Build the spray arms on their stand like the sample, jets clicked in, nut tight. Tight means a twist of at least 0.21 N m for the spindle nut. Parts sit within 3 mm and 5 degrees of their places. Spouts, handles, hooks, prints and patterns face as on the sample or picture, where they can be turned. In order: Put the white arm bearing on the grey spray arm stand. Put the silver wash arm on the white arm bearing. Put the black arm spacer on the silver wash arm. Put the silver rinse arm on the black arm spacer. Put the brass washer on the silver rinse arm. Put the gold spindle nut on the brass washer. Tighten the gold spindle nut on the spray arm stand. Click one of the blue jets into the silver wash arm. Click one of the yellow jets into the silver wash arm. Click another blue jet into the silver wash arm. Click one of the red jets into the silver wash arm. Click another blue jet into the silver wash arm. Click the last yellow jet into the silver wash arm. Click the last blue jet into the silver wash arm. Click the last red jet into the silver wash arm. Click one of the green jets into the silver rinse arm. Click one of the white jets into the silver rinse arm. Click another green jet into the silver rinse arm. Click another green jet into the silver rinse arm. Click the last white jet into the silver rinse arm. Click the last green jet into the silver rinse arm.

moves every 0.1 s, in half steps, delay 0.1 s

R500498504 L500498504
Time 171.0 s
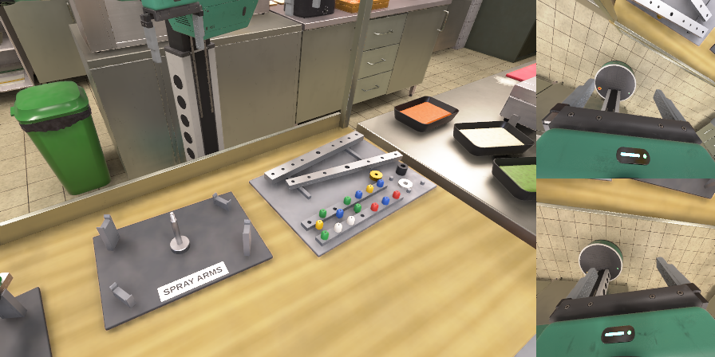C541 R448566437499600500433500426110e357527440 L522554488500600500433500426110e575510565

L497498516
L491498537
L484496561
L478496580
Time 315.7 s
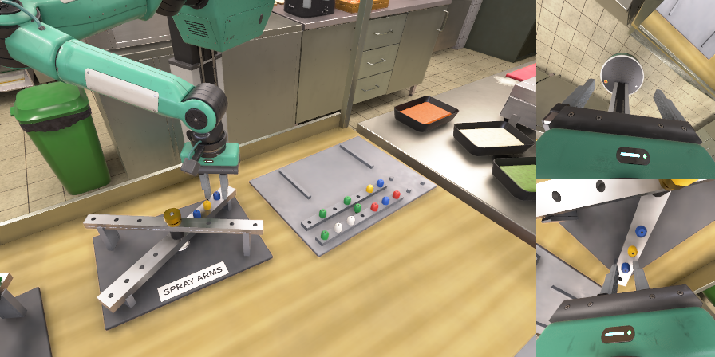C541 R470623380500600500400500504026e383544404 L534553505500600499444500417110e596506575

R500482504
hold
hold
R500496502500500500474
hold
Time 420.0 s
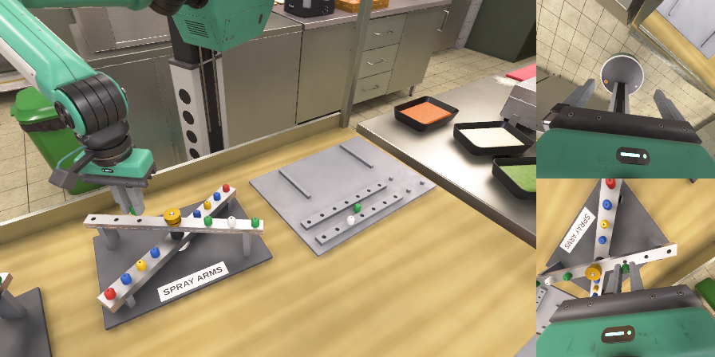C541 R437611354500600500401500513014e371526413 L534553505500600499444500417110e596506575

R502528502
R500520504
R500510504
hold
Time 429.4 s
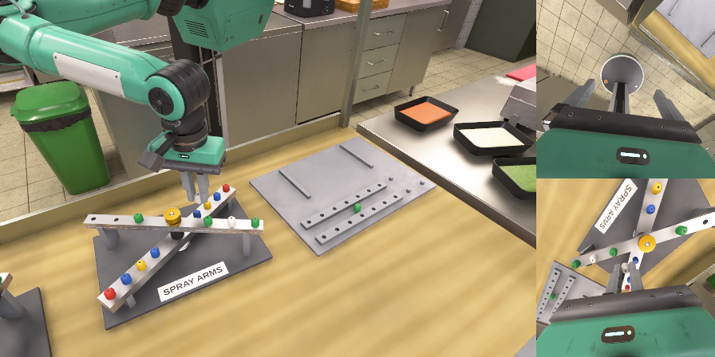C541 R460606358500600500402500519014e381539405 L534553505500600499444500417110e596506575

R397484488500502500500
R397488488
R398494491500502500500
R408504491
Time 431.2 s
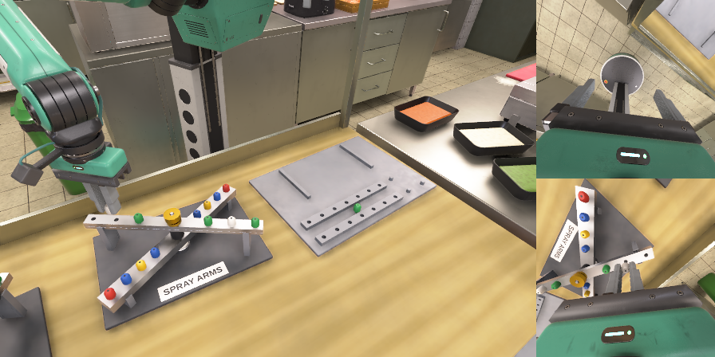C541 R426609354499600500402499521014e367521418 L534553505500600499444500417110e596506575

R501524506
R500520504
R500516504
R500512504
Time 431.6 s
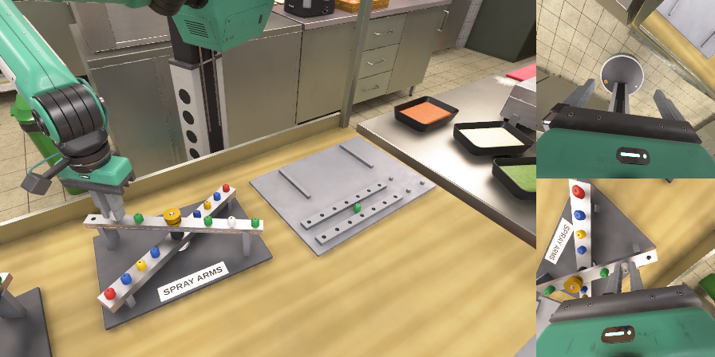C541 R426615355499600500402499521014e368522417 L534553505500600499444500417110e596506575

R500506502
hold
hold
hold
R500500502500500500512
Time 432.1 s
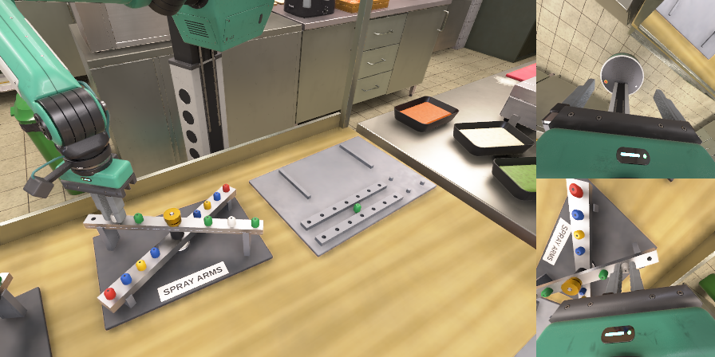C541 R426615355499600500402499521014e368522417 L534553505500600499444500417110e596506575

hold
hold
hold
R500486504
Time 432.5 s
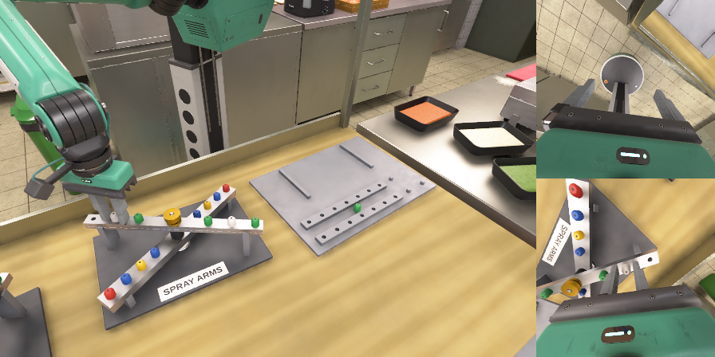C541 R426616355499600500402499521026e368522417 L534553505500600500444500417110e596506575

R500472504
R498470502
R498482502
hold
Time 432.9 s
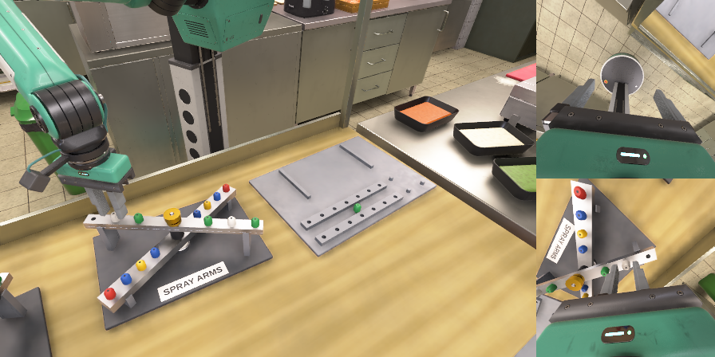C541 R426611355499600500402499521026e367521418 L534553505500600499444500417110e596506575

hold
R500498504500500498474
R500496504
hold
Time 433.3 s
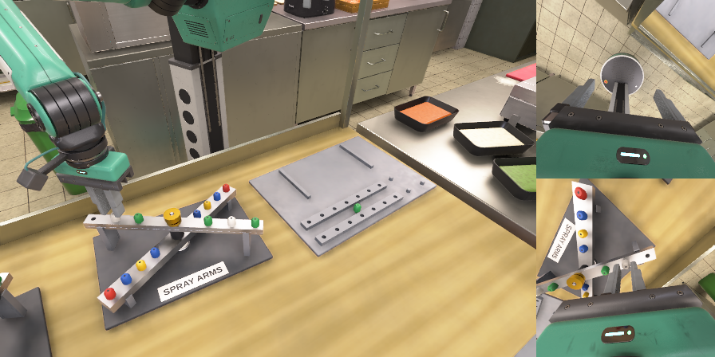C541 R426611355500600500402500521000e367520418 L534553505500600499444500417110e596506575

hold
R500500502
R500508502
R500516504
R500524504
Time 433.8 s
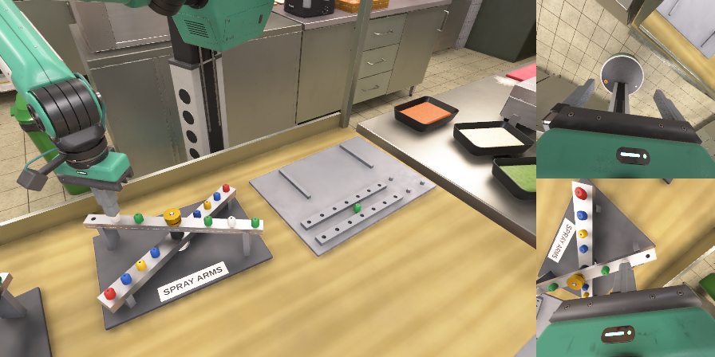C541 R426612355500600500402500521000e367521417 L534553505500600499444500417110e596506575

R500532504
R500534504
R500534504502500502500
hold
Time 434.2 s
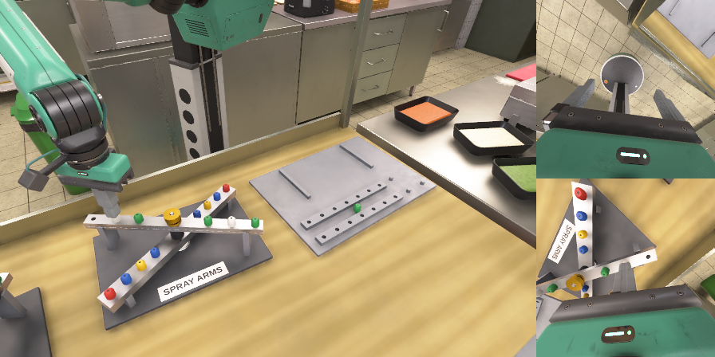C541 R426612355500600499402500521000e368521417 L534553506500600499444499417110e596506574

hold
hold
R500512504
R502492504
R513476507
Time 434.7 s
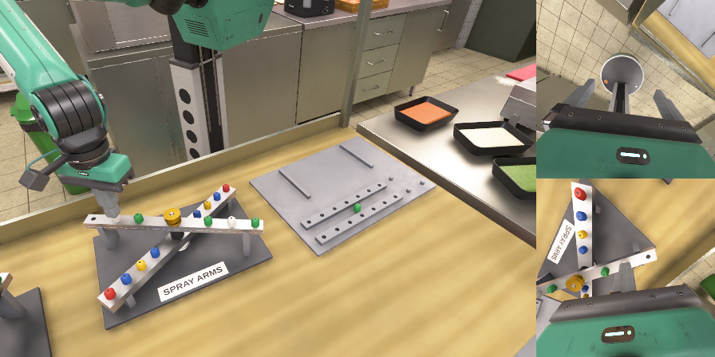C541 R426612355499600500402499521000e367521417 L534553505500600499444500417110e596507574

R531464511
R558470520
R584484522500500500528
R596498521
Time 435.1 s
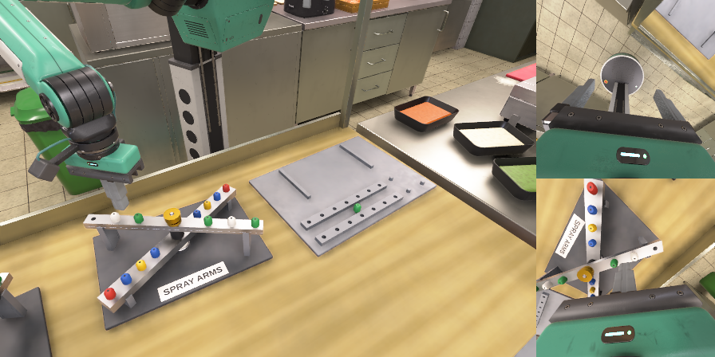C541 R436607357499600500402499521000e370525414 L534553506500600499444500417110e596506575

R601504519
R600506521500500498500
R600506523
R598506523
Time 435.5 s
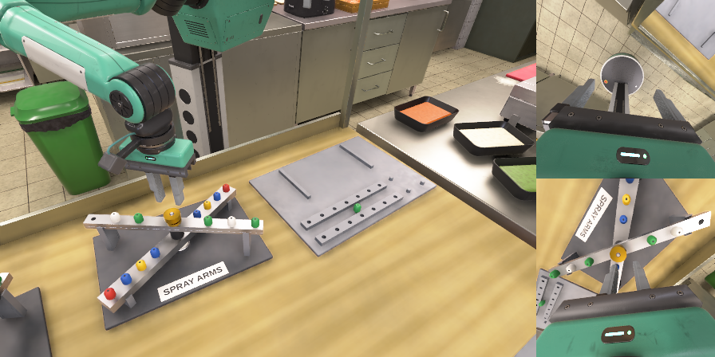C541 R458609361499600500402499521028e380539405 L534553505500600500444500417110e596506575

R598508523
R600510521
R600512521e581566471
R600512521e585558476
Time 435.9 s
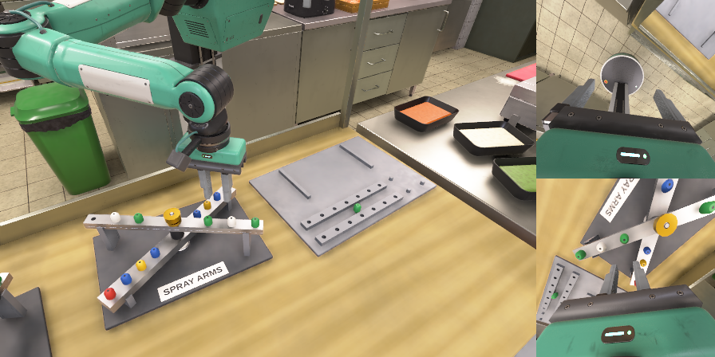C541 R480611365500600500402500521028e396554398 L534553505500600499444500417110e596506575

R598514523e588552480
R598514523
R598514523
R598514523
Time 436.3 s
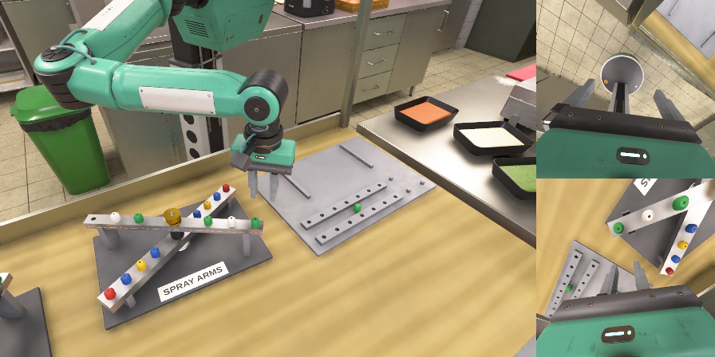C541 R502615369500600500402499521028e416565395 L534553505500600499444500417110e596506575

R598516521
R596518521
R596516521498502498500
R598518523
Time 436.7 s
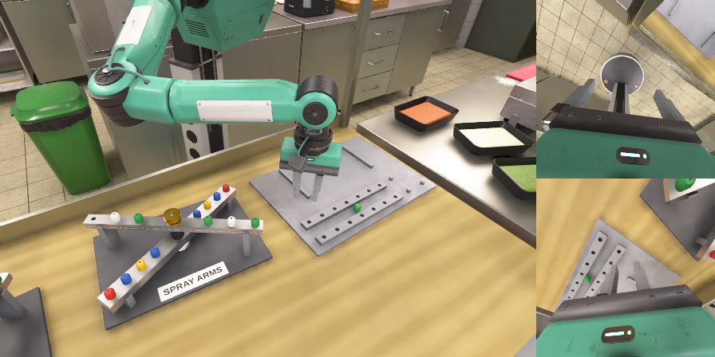C541 R524619373499600500402499521028e437571395 L534553505500600499444500417110e596506574

R596520523
R587518520
R573518517
R551516513
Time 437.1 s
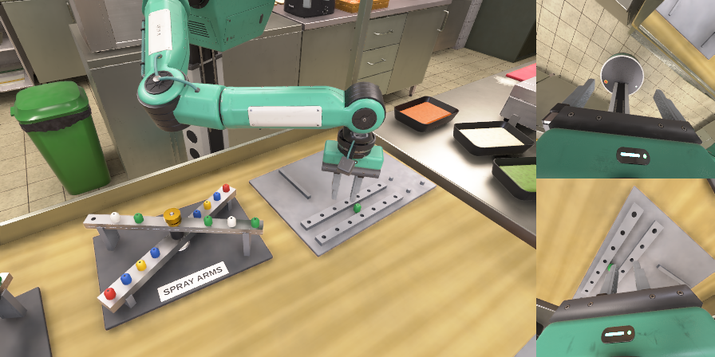C541 R545624377500600500402500522028e456574399 L534553505500600499444500417110e596506574

R531514509
R514506505
R504500504
hold
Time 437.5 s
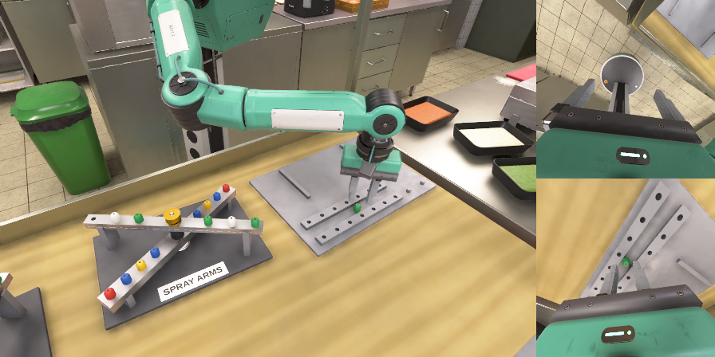C541 R551626379500600500402500522028e460575400 L534553505500600499444500417110e596506574

hold
hold
hold
R498498502
hold
R498496502
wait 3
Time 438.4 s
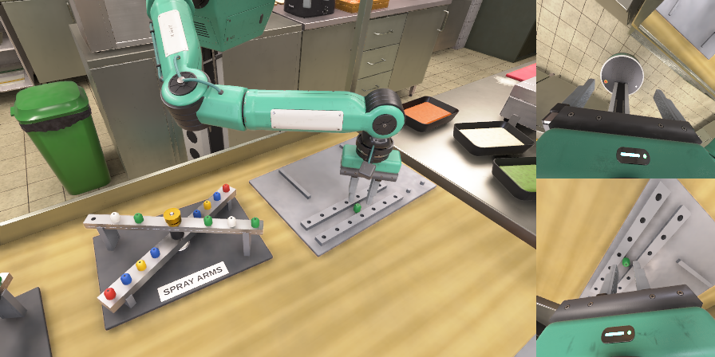C541 R551626378500600500402500522028e460575400 L534553505500600499444500417110e596506574

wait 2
R499514506
R499528508
R497530506
R498524502
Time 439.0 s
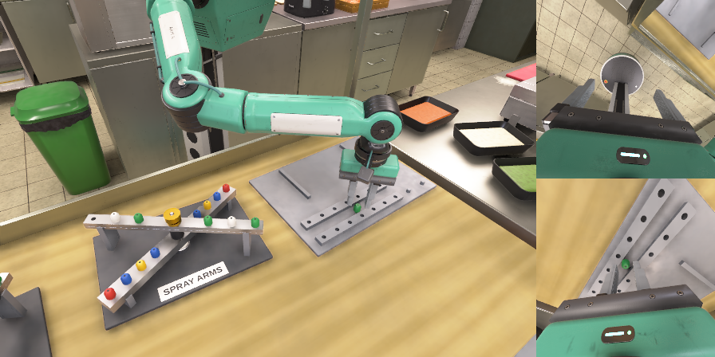C541 R551631379500600500402500522028e460577401 L534553505500600499444500417110e596506574

R500512502
R500502504
hold
R498496502500500500472
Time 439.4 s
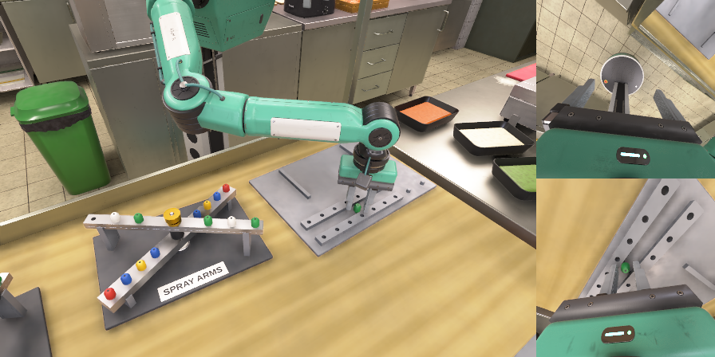C541 R551634379500600500402500522028e460578401 L534553505500600499444500417110e596506574

hold
hold
hold
R500498504
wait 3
R498480502
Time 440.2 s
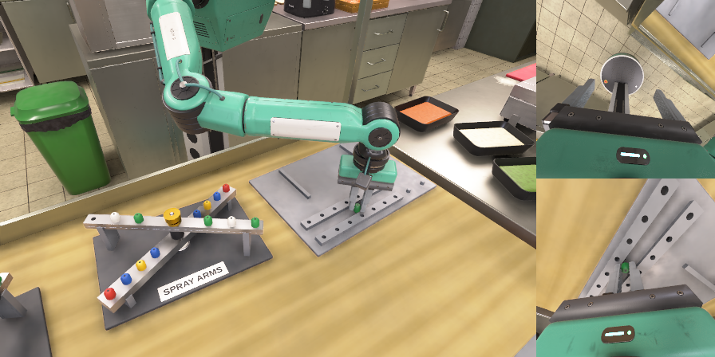C541 R551633379500600500402500522014e460578401 L534553505500600499444500417110e596506574

R492462501
R466458497
R438466492
R415470486500502500500
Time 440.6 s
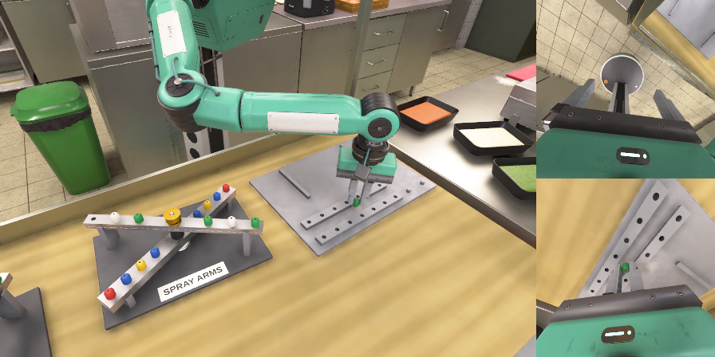C541 R546627378500600500402501522014e452575398 L534553505500600499444500417110e596506574

R401470483
R395470482502502500500
R395470484
R395472484500502502500
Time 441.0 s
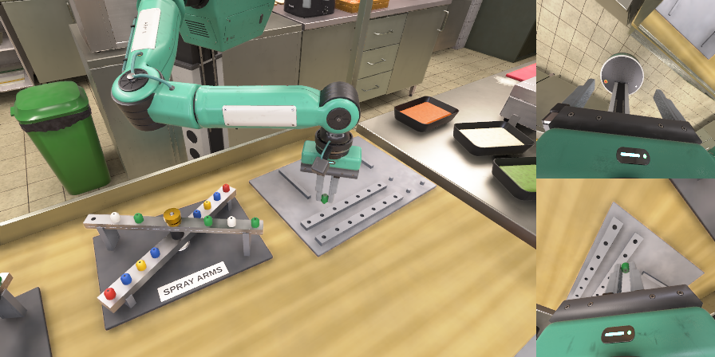C541 R524620374501600500403501523014e430570395 L534553505500600499444500417110e596506574

R397472484
R395474484500502500500
R395472484502502500500
R395474484502502500500
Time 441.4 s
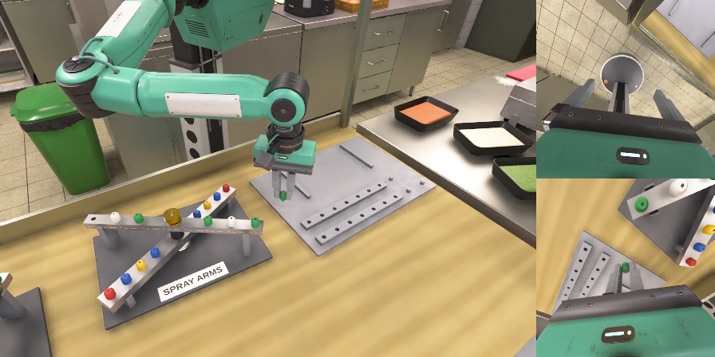C541 R498614370501600500403501525014e408561396 L534553505500600499444500417110e596506574

R395476484500502502500
R395476484500502502500
R395476484
R393478484500502500500
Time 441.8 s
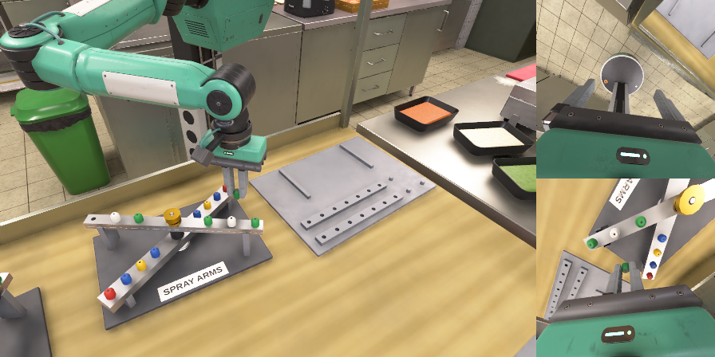C541 R478610366500600500403500526014e389548401 L534553505500600499444500417110e596506575

R393480482
R393480484500502500500
R395482484
R393484482500502500500
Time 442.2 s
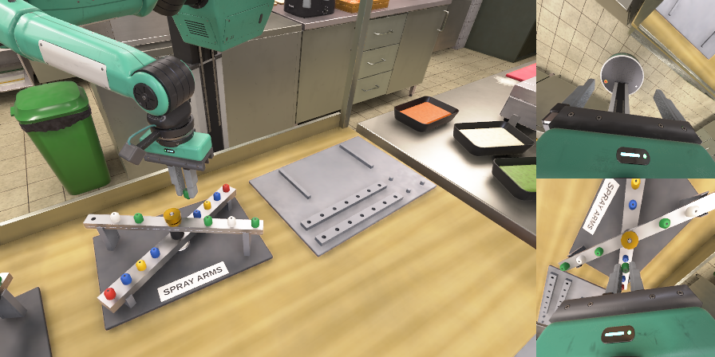C541 R454606362500600500404500527014e374530410 L534553505500600499444500417110e596506575

R393486482
R393490484500502502500
R395496484500502502500
R403504485500502500500
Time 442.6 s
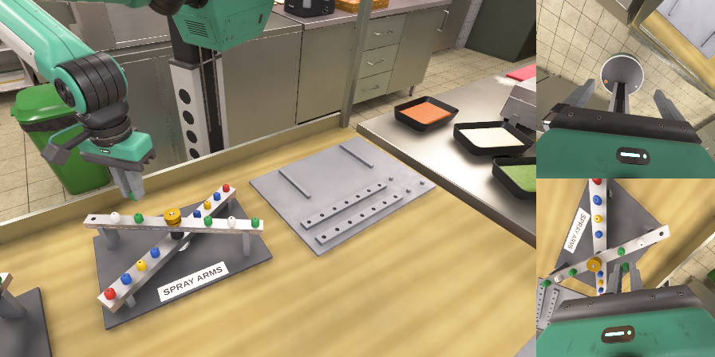C541 R431604358500600500404500528014e366517420 L534553505500600499444500417110e596506575

R417512488500502500500
R444520493e491500509
R470524497
R488516499
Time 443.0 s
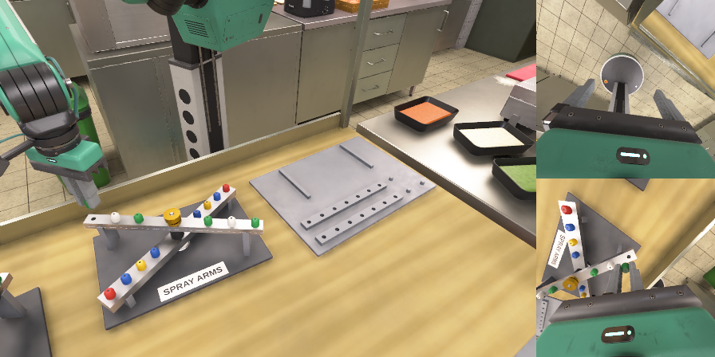C541 R415608355500600500404500529014e363515423 L534553505500600499444500417110e596506575

hold
hold
hold
R500496504
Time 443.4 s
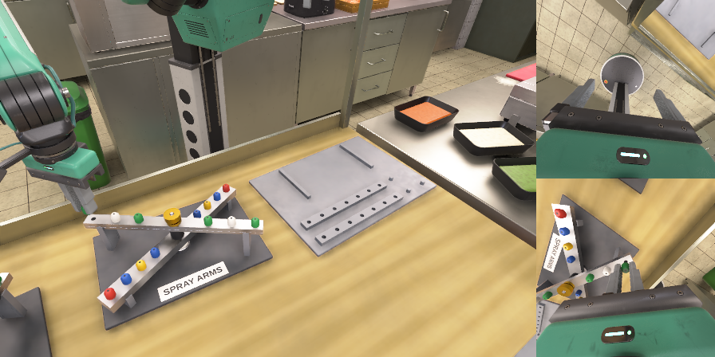C541 R414609355500600500404500529014e363515423 L534553505500600499444500417110e596506575

hold
hold
R502496504
hold
hold
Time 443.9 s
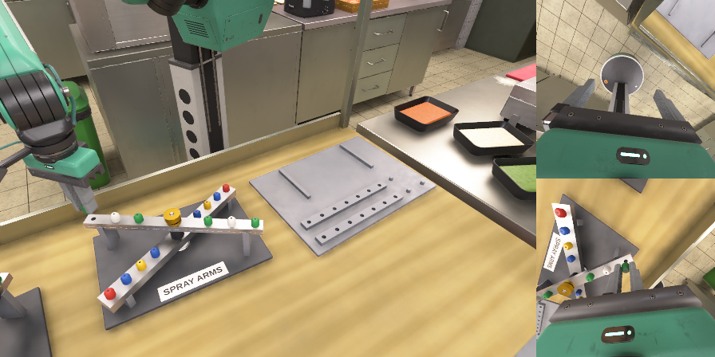C541 R414609355500600500404500529014e363515423 L534553505500600499444500417110e596506575

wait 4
R500510504
R499520506
R500522504
R500516502
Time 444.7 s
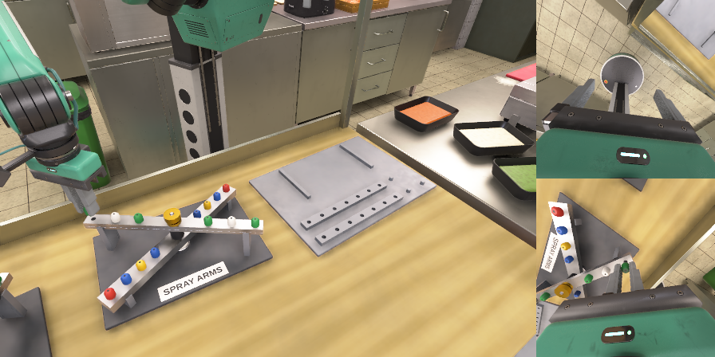C541 R414612355500600500404500529014e364516422 L534553505500600499444500417110e596506575

R500514504
R500512504
hold
hold
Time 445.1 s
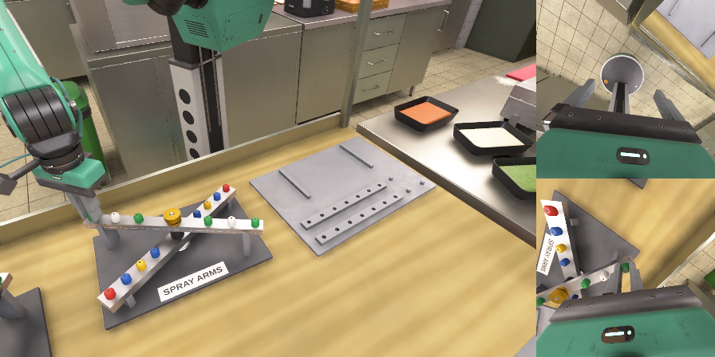C541 R414615355500600500404500529014e365517421 L534553505500600499444500417110e596506575

hold
R500502502500500500512
hold
hold
hold
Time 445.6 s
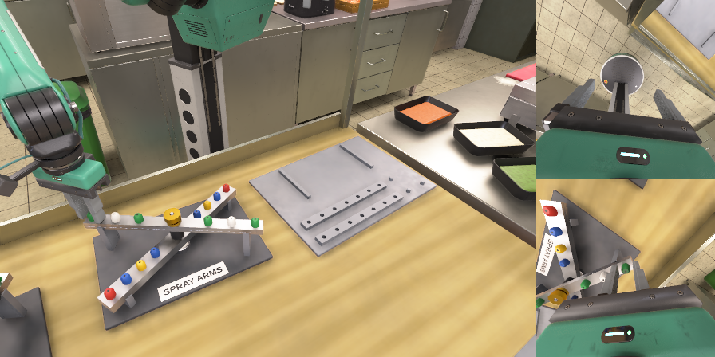C541 R414616355500600500404500530026e365517421 L534553505500600499444500417110e596506575

R500488504
R498472504
R498470504
R500482502
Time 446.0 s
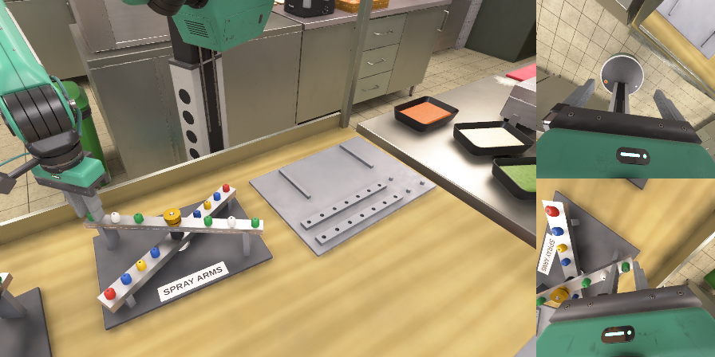C541 R414612355500600500404500529026e364515422 L534553505500600499444500417110e596506575

hold
hold
hold
R500496504500500500474
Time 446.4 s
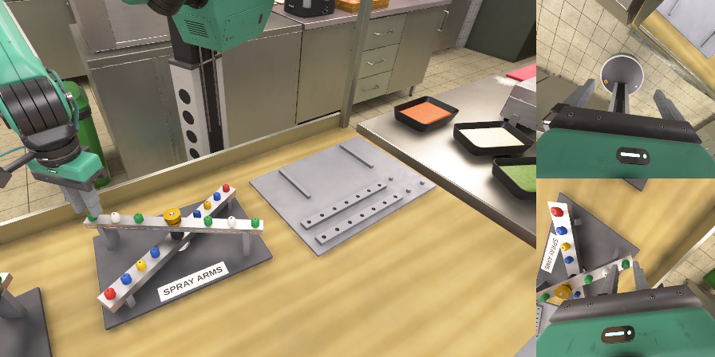C541 R414611355500600500404500529026e364515422 L534553505500600499444500417110e596506575

hold
hold
hold
hold
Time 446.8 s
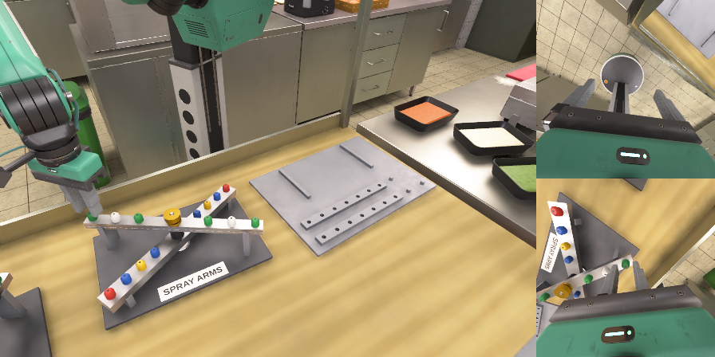C541 R414611355500600500404500529025e364515422 L534553505500600499444500417110e596506575

hold
hold
hold
R498504504
R498512504
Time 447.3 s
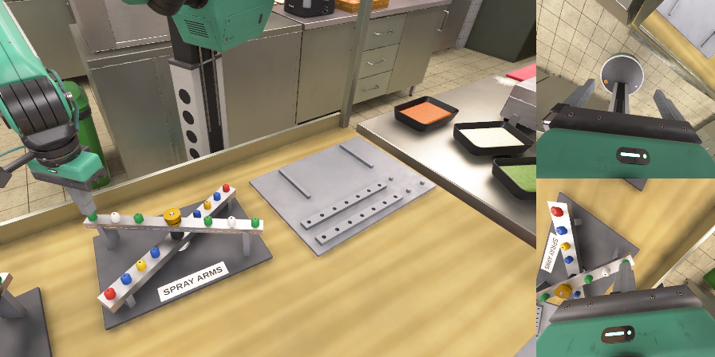C541 R414611355500600500404500529000e364515422 L534553505500600499444500417110e596506575

R500520502
R500530502
R500536502
hold
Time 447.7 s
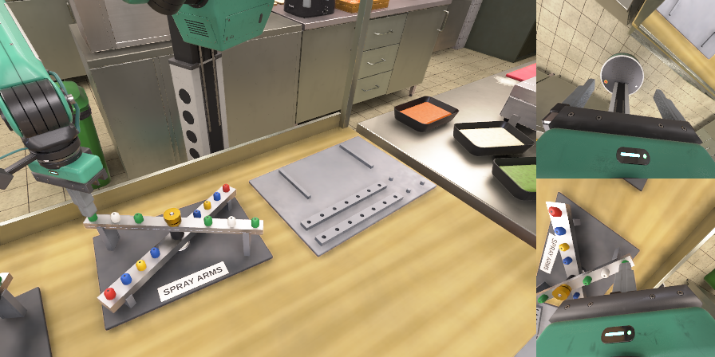C541 R414612355500600499405500530000e365516421 L534553506500600499444499417110e596506574

hold
hold
hold
R500514502
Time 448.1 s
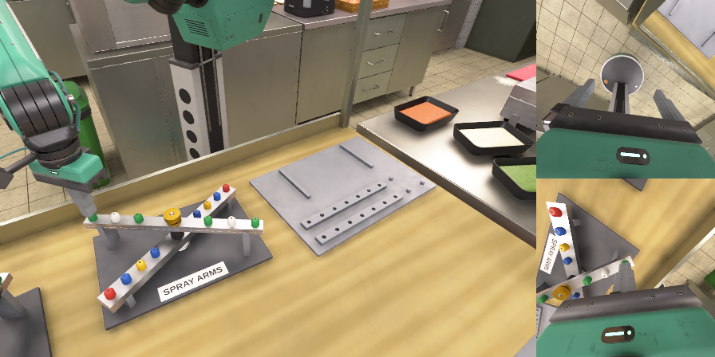C541 R414612355500600499405500530000e365516421 L534553506500600499444499417110e596506574

R502492502
R514466501
R530442503
R550428507
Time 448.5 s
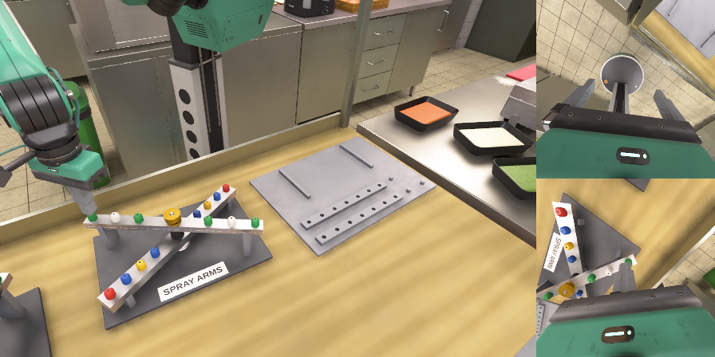C541 R418607355500600500404500529000e364515422 L534553504500600500444500417110e596506575

R564424504498500500540
R570426501500500500540e514528477
R570432499500500500540
R566442498500500500540
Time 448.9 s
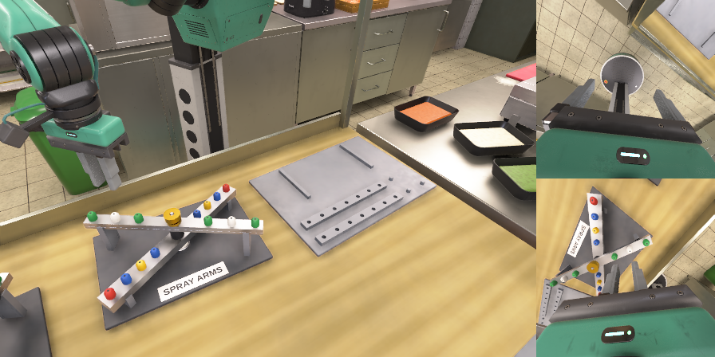C541 R435589354500600500404500529051e367519418 L534553505500600499444500417110e596506575

R558450501500500500540
R546466504500500498540
R530480503500500498528
R514492501
